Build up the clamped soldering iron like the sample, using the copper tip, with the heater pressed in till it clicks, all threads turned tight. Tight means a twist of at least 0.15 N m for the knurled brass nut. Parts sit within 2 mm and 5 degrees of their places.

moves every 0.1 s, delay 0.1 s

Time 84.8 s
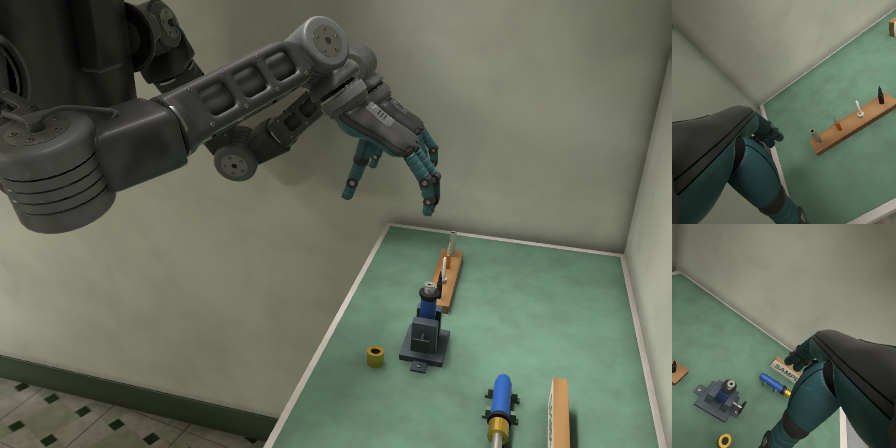C526 R519587453499600500596501472096t515488623i521606624m504606625r487607622e430556397 L535612555501600500404501529096t515512623i521394624m504394625r487393622e446619589

hold
Lm500502500
Li498500500m500519499r500511501
Li496500500m500544485r500542494
Li495500500m501554462r502563467
Lm502539457r503549448
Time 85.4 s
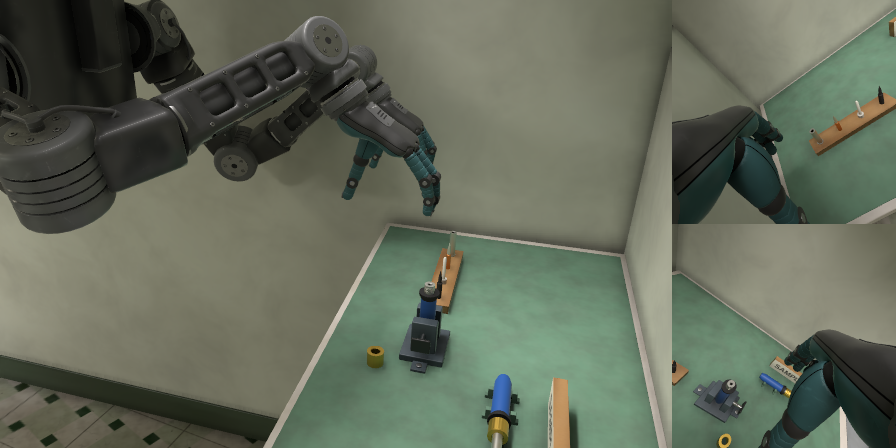C526 R519587453499600500596501472096t515488623i521606624m504606625r487607622e430556397 L535612554501600500404501528091t515512623i519395624m504418622r487412622e446619589

Li498500500m501516471r502521458
Lm501503489r501502478
Lm501501494
Lt500499500i500501500m500500495
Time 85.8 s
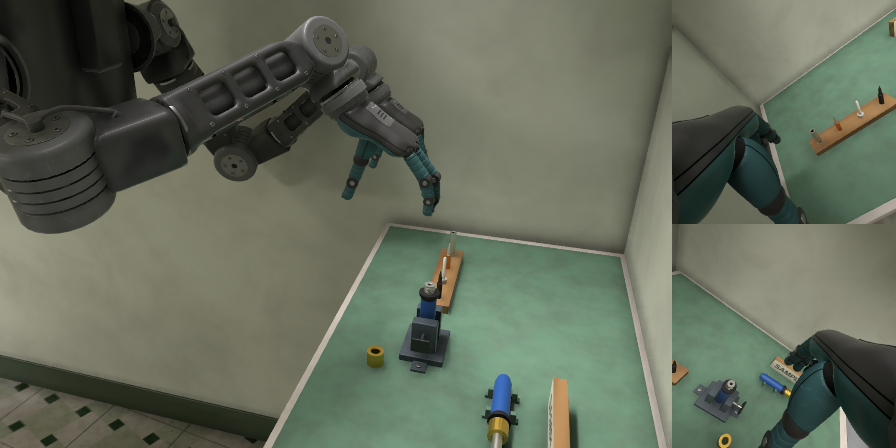C526 R519587453499600500596501472096t515488623i521606624m504606625r487607622e430556397 L535612554501600500404501528072t515512623i515395624m506456579r490461570e446619589

Lt500488501i500511501r500500499
Lt500485501i500513501m500500499
L500500500500501500500t500486501i500515501
Lt500487500i500514500
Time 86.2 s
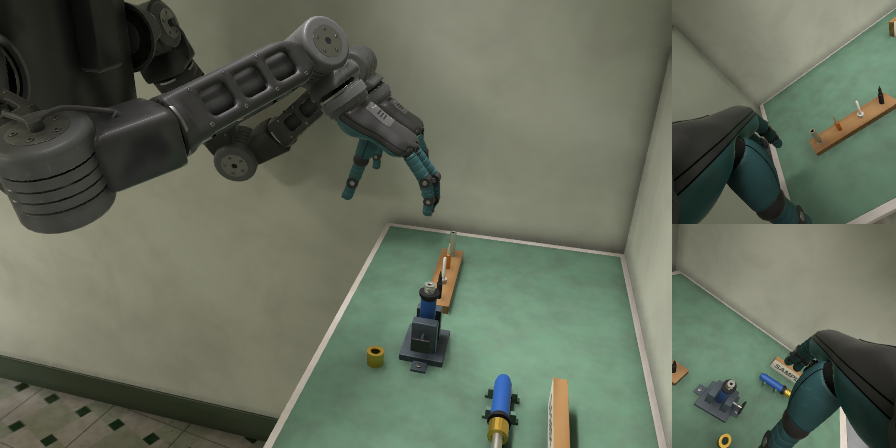C526 R519587453499600500596501472096t515488623i521606624m504606625r487607622e430556397 L535612554501600500404501528056t515502624i515405625m506457574r490460567e446619589

Lt500487500i500513500
Lt500487500i500512500
Lt500489500i500512500
Lt500491500i500505500
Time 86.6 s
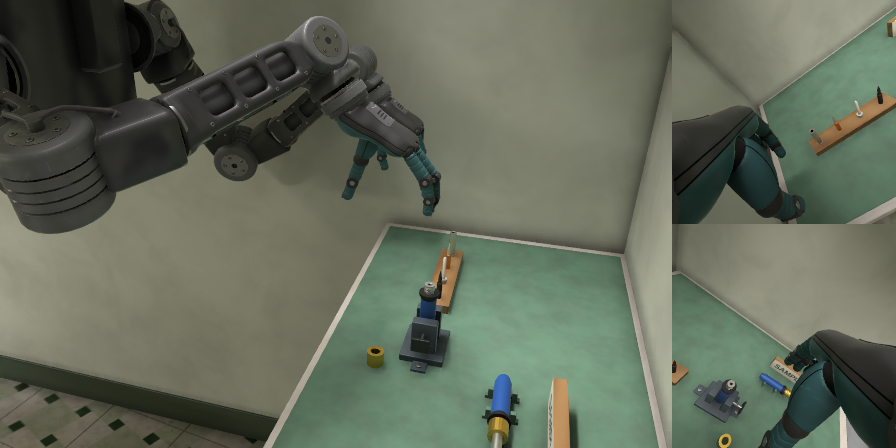C526 R519587453499600500596501472096t515488623i521606624m504606625r487607622e430556397 L535612555501600500404501529031t515485624i515422625m506457574r490460566e446619589

Lt500498500i500505500 B500500499
Lt500497500 B499500492
Lt500496499i500505499r500500499 B496500481
Lt500499500i500501500 B494500468
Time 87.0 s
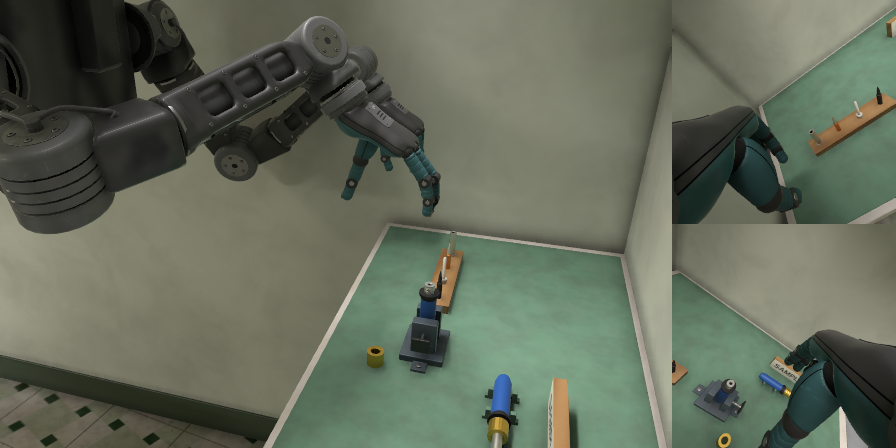C526 R518587452499600500596501471096t515488623i521606624m504606625r487607622e429556396 L535612553501600500405501530020t515478625i516430625m506457574r490460566e447619589

Lt500494499i500506499m500500499 B492500456
Lt500501500i500499500m500499500 B490500446
Lt500501500 B488499438
Lm500500501r500500501 B486498431
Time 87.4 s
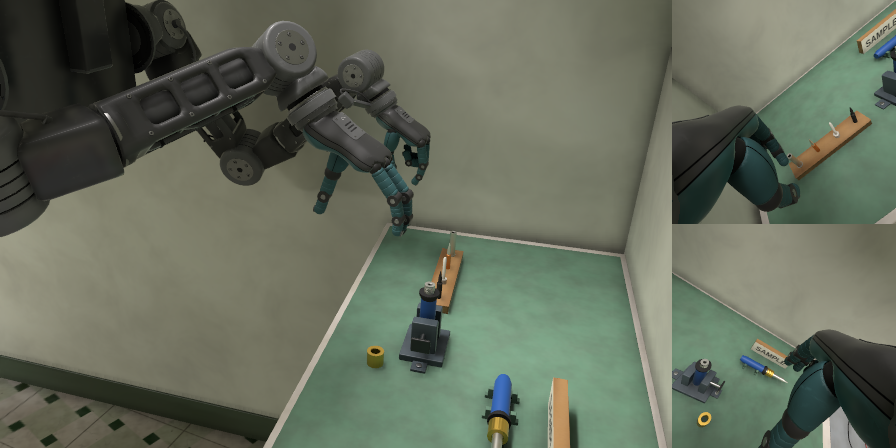C526 R506587436499600500591501459096t515488623i521606624m504606625r487607622e411556392 L536612535501600500409501542014t515474624i516434625m506457574r490460566e452619581

B485498426
Li499500500 B485497423
B486495422
B486495423
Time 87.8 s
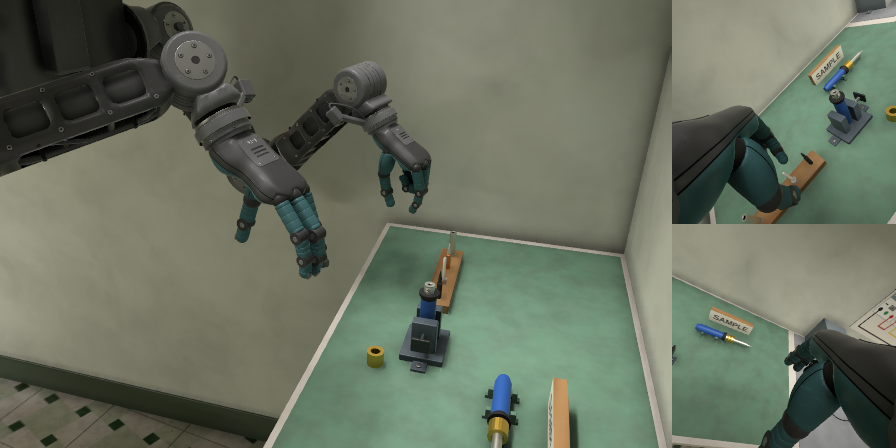C526 R480587412500600500580501441096t515488623i521606624m504606625r487607622e377556390 L530612502501600500420501560017t515476624i515431625m506456575r490460566e458619565

B486495426
B488494431
B490494438
B491495446
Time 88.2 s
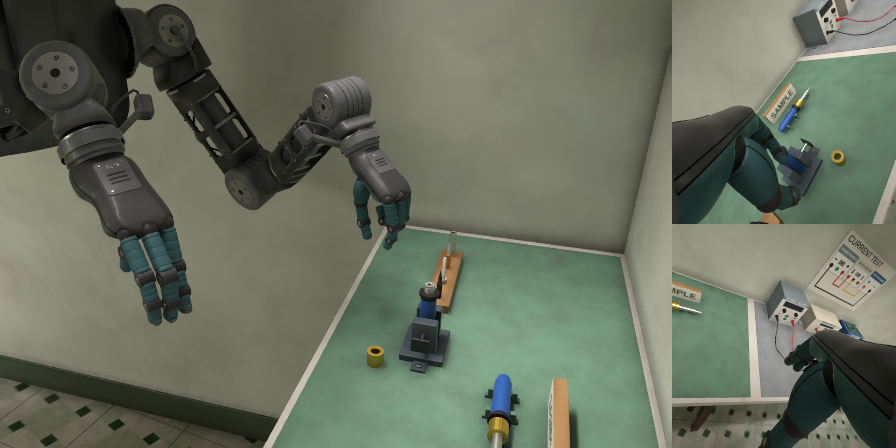C526 R448588393500600501565501424096t515488623i521606624m504606625r487607622e343556393 L516612470501600500435501576017t515476624i515431625m506457575r490460566e460619547

B493495456
B495496468
B497498480
B499499491
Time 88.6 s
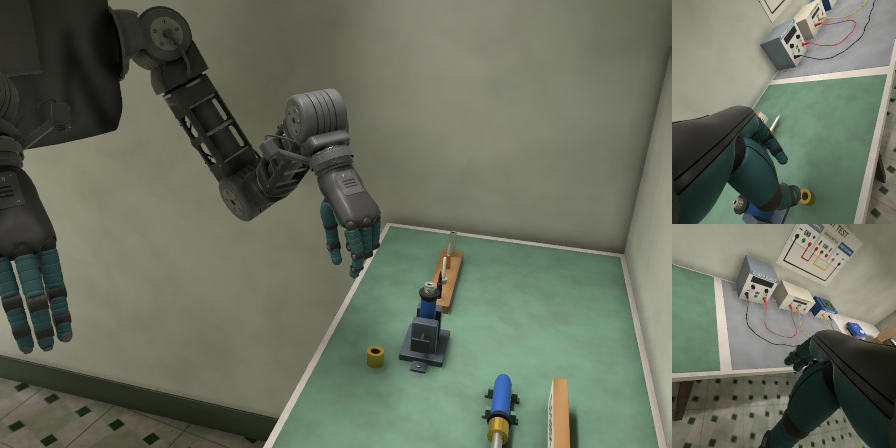C526 R426587384500600501554501416096t515488623i521606624m504606625r487607622e322556399 L504612450501600500446501584017t515476624i515431625m506457575r490460566e459619535

hold
hold
hold
hold
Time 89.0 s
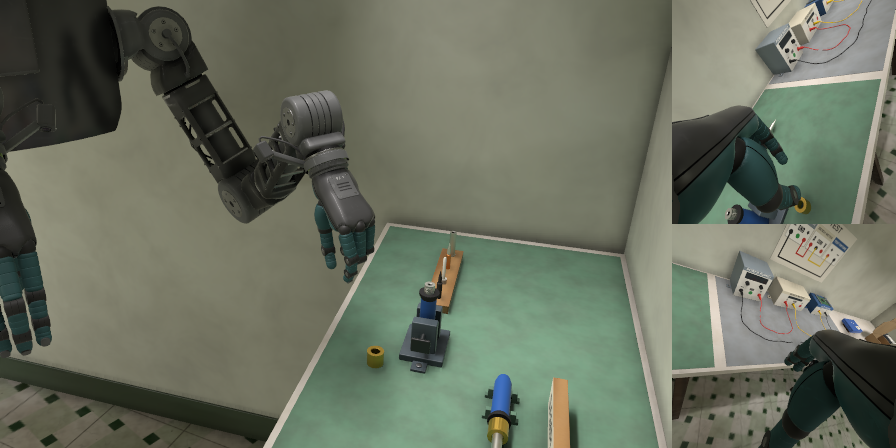C526 R423587383500600501553501415096t515488623i521606624m504606625r487607622e320556399 L503612448501600499448501585017t515476624i515431625m506457575r490460566e459619533

hold
L507502508500497500500
L514505517500494500500
L523508528500491500500
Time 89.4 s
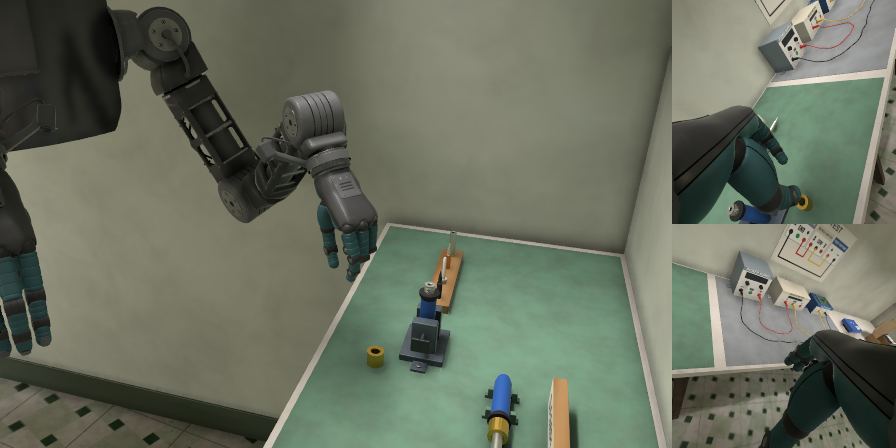C526 R423587383500600501553501415096t515488623i521606624m504606625r487607622e320556400 L505613451501600499445501584017t515476624i515431625m506457575r490460566e459619534

L530510535500489500500
L534512540500487500500
L534512541500486500500
L534512541500486500500
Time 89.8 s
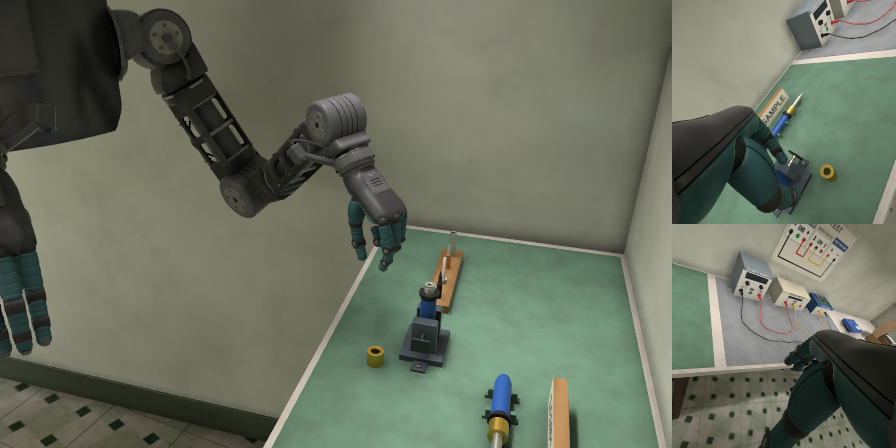C526 R423587383500600501553501415096t515488623i521606624m504606625r487607622e320556400 L518617466501600499432501573017t515476624i515431625m506457575r490460566e459620543

L535513541501486500500
L535512541501486499500
L535512541500486499500
L534513541500486500500
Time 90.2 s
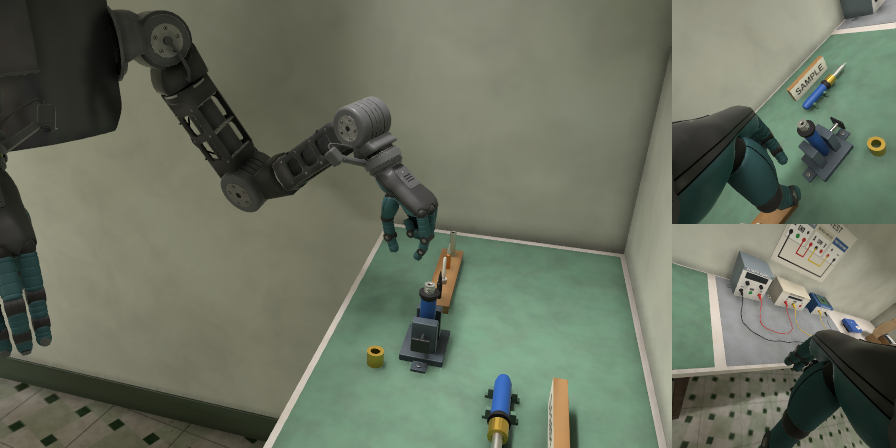C526 R423587383500600501553501415096t515488623i521606624m504606625r487607622e320556400 L533622483501600500418501558017t515476624i515431625m506457575r490460566e458621551

L534512541500486500500
L534513539500487499500
L531515536501489499500
L522517527501493500500
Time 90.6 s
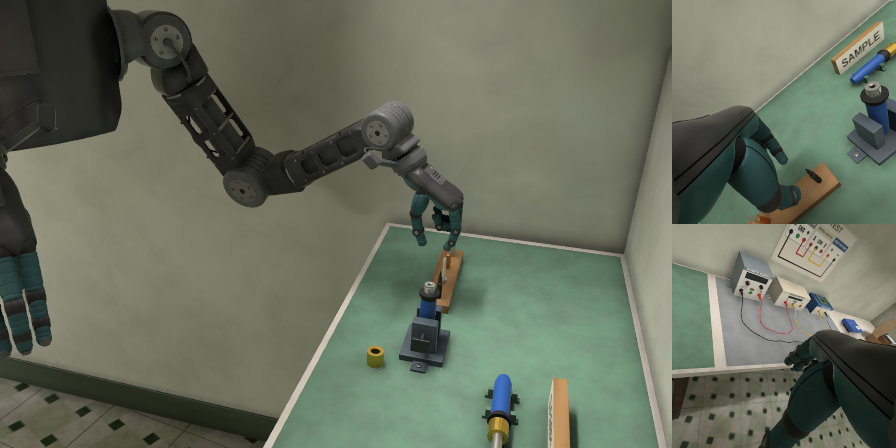C526 R423587383500600501553501415096t515488623i521606624m504606625r487607622e320556400 L548628500501600499409501540017t515476624i515431625m506457575r490460566e458620556

L513517517500496500500
L506512508
hold
hold
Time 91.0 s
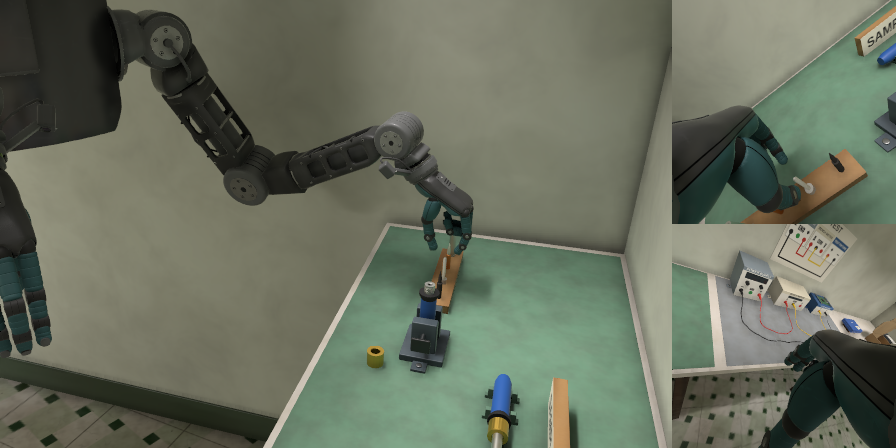C526 R423587383500600501553501415096t515488623i521606624m504606625r487607622e320556400 L553634507501600499407501536017t515476624i515431625m506457575r490460566e458620558

hold
hold
L500510500t500496500i500504500
L500520500
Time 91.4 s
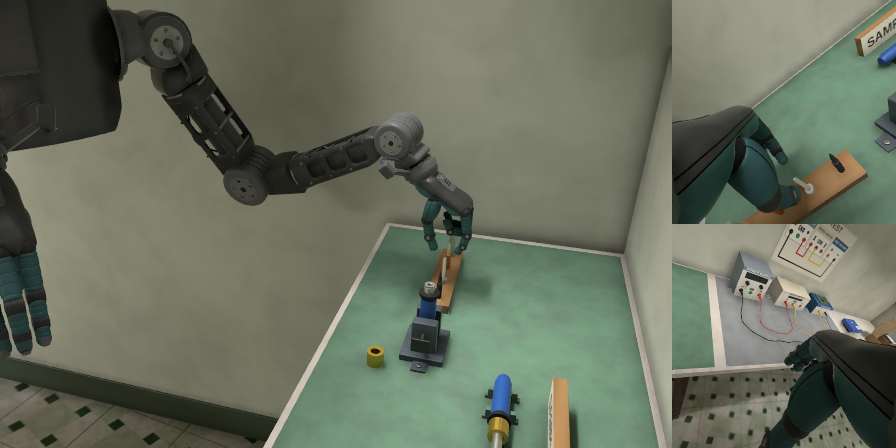C526 R423587383500600501553501415096t515488623i521606624m504606625r487607622e320556400 L553634507501600499407501536017t515476624i515431625m506457575r490460566e457620558

L500526500t500496500i500504500
L500526500t500496500i500504500
L500521500
L500516500t500501500i500501500
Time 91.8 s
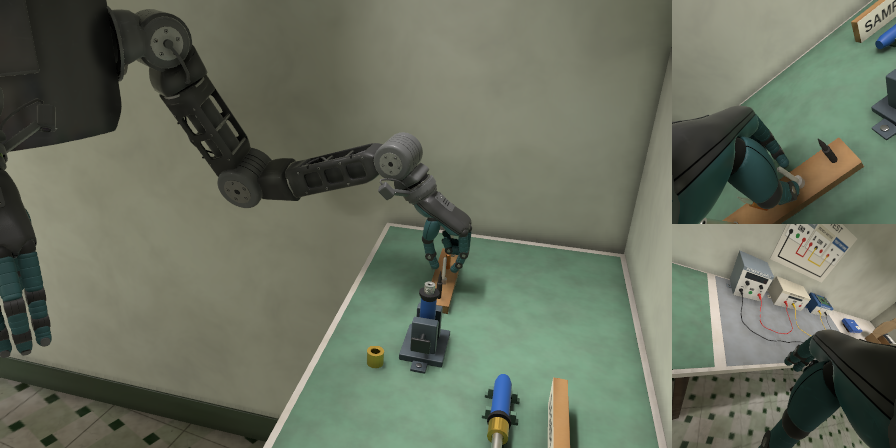C526 R423587383500600501553501415096t515488623i521606624m504606625r487607622e320556400 L553644507501600500407501536009t515471624i515436625m506457575r490460566e455621558

L500509500t500496499i501505499m500500498r500499498
Lt500498500i500501500m500500499r500500499
Lt500497500i500502500
Lt500498501i500502501m500500501r500500501
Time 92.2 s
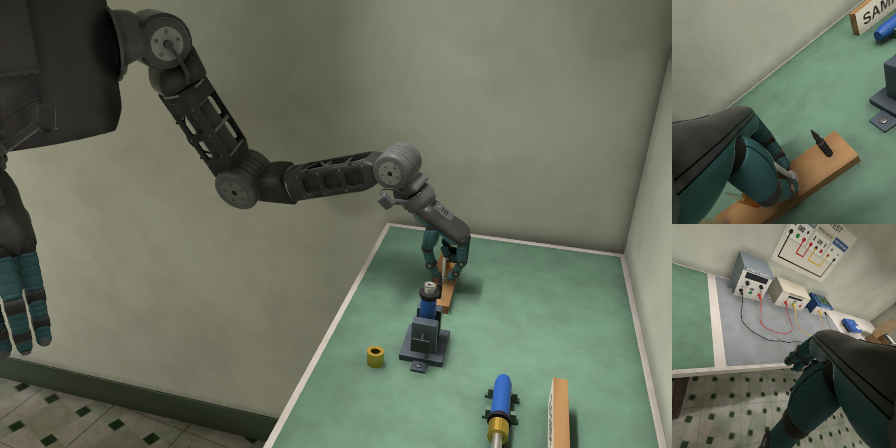C526 R423587383500600501553501415096t515488623i521606624m504606625r487607622e320556400 L553648507501600500407501536005t515468624i516439625m506457573r490460565e453622558

Lt499497500i500503500
Lt499496500i500505500
Lt500496500i501505500
Lt500496500i500505500
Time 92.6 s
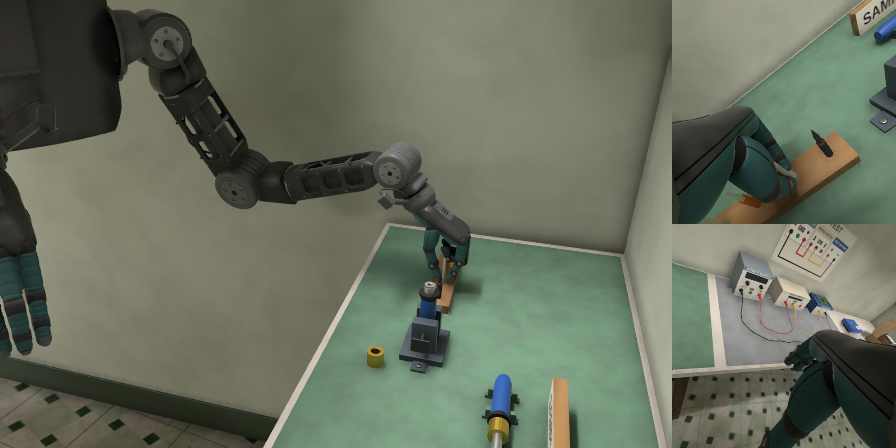C526 R423587383500600501553501415096t515488623i521606624m504606625r487607622e320556400 L553648507501600500407501536000t515464624i516443626m506457574r490460566e453622558

Lt500496500i500505500
Lt501498499i501503499
Lt501494498i501507497m500500498r500500498
Lt501492497i502508496m500500497r500500497
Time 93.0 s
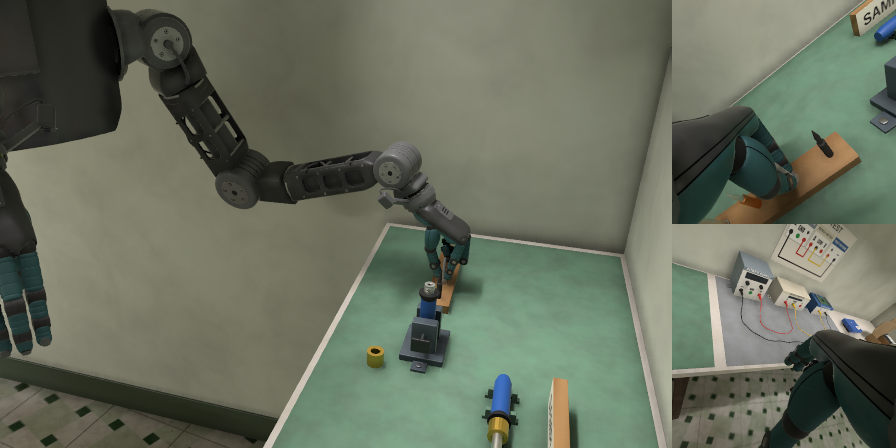C526 R423587383500600501553501415096t515488623i521606624m504606625r487607622e320556400 L553647507501600499407501536000t515464625i516447626m506457574r490460566e453622558

L500501500501500500500t501490497i501505497m500500497r500500497
Lm500500497r500500497
Li501507497m500500497r500500497
Lt501493497m500500497r500500497
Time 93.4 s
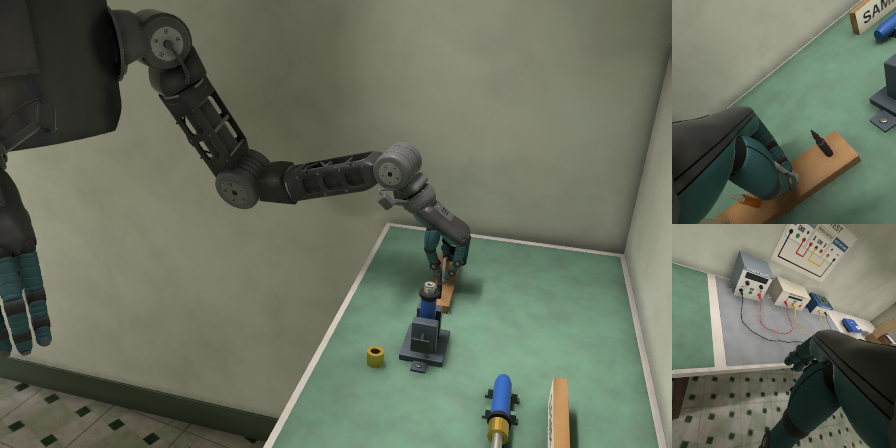C526 R423587383500600501553501415096t515488623i521606624m504606625r487607622e320556400 L553648507501600500407501536000t515462624i517446625m506456570r490460562e453622558

L500498500
L500491500t501493498m500500497r500499497
L500482500
L500473500m500500497r500499498
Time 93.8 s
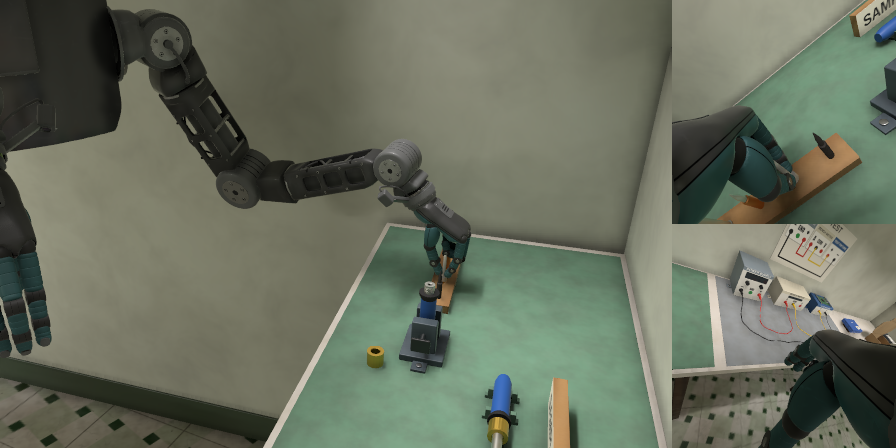C526 R423587383500600501553501415096t515488623i521606624m504606625r487607622e320556400 L553645507501600500407501536000t515462624i517446625m506456567r490459558e454622558

L500466499
L498461493m500499498r500499498
L496459485500501500500
L492466472499502499500
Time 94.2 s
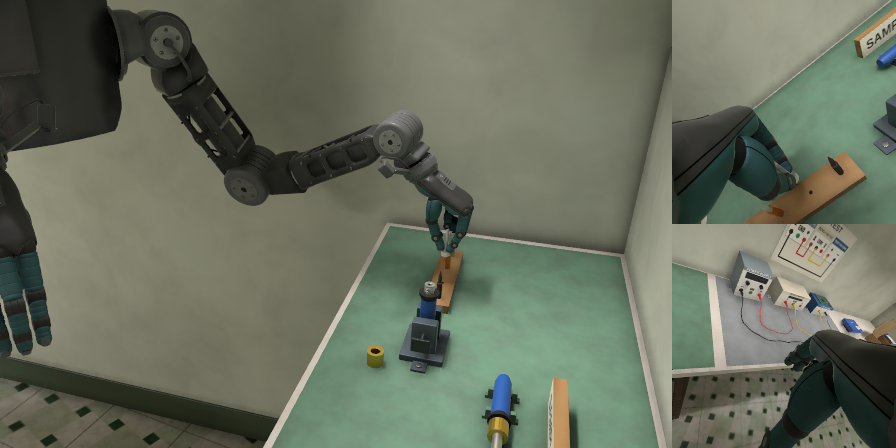C526 R423587383500600501553501415096t515488623i521606624m504606625r487607622e320556400 L552630505501600500407501536000t515462624i517446625m507456564r490458556e458620557

L488476462
L486483457500502500500
L486484455500503500500
L487484455500503499500
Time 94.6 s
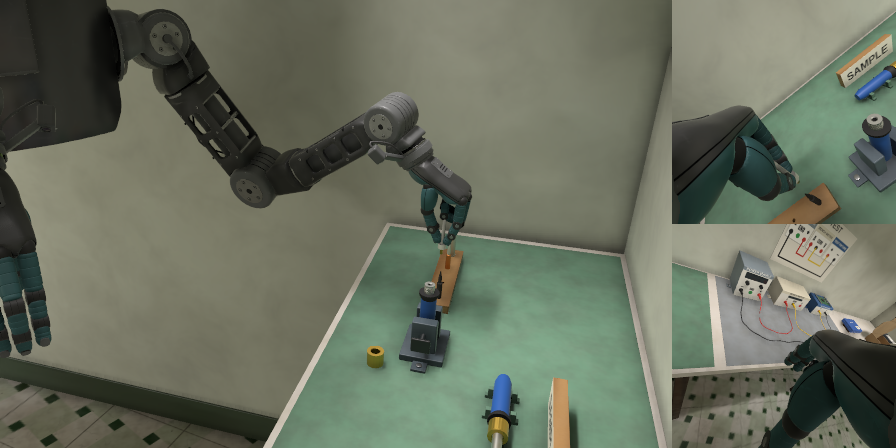C526 R423587383499600501553501415096t515488623i521606624m504606625r487607622e320556400 L547620489502600500408502539000t515462624i517446625m507455564r490457556e463618550

L486486455499502499500
L486491456499502499500
L487497459499502500500
L490501468500502500500
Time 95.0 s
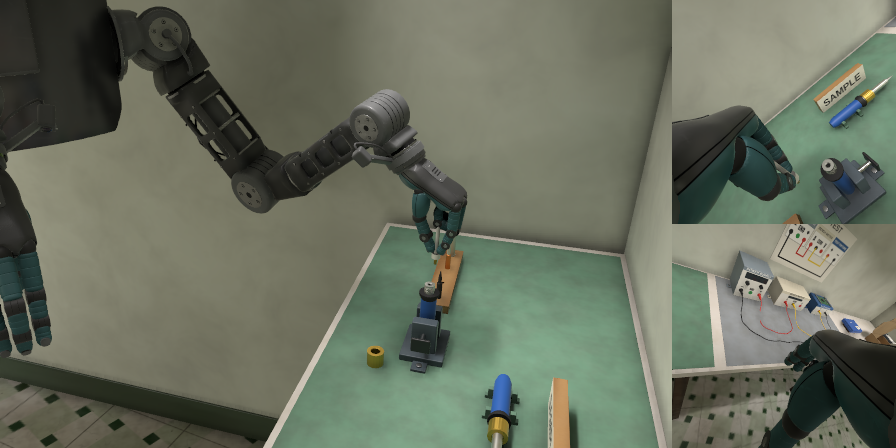C526 R423587383500600501553501415096t515488623i521606624m504606625r487607622e320556400 L541615468503600499409504542000t515462624i517446625m507455564r490457556e466615536

L493503477
L496503488
hold
hold
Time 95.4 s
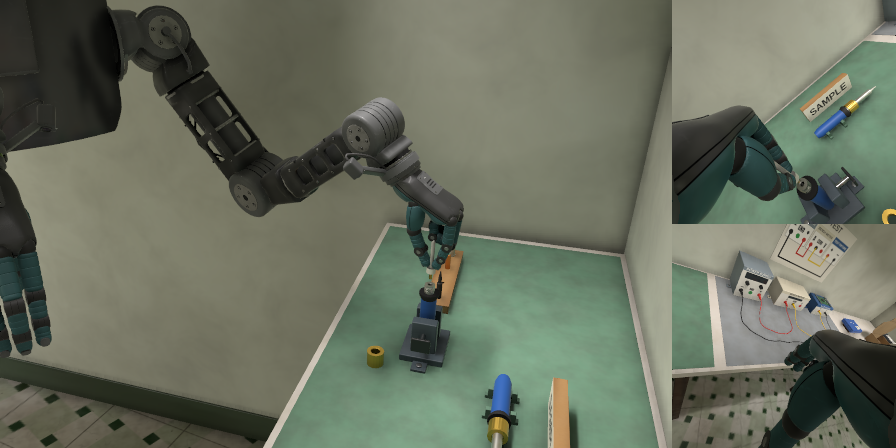C526 R423587383500600501553501415096t515488623i521606624m504606625r487607622e320556400 L539616461503600499410504543000t515462624i517446625m507455564r490457556e465615533

hold
L500504500499500499500
L500509501
L499511501t502493498m500500499r500499500
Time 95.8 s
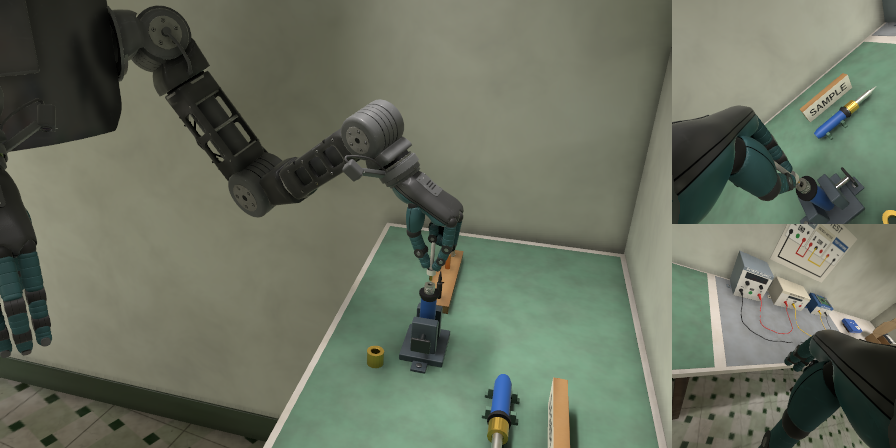C526 R423587383500600501553501415096t515488623i521606624m504606625r487607622e320556400 L539617461504600498410505543000t515462624i517446625m507455564r490457556e465615533

L499509501
L499508500
L498510501
L497512502
